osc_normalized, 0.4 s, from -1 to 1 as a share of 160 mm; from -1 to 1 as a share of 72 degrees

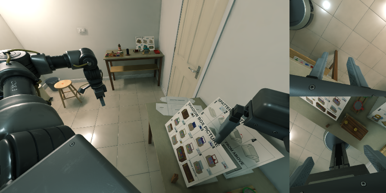R 313 -74 566, 0 0 -100, 0 -100 0, 110. L 375 568 306, -1 0 -100, 43 90 0, 42. Base. Head 36 40. Camera 124 50 779, 62 44 -65, 58 -81 0

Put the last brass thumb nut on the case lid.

[0.000, 0.000, 0.000, 0.000, 0.000, 0.000, -1.00, 0.000, 0.000, 0.000, 0.000, 0.000, 0.000, 0.24, 0.005, 0.000, -0.022, 0.000, 0.000]
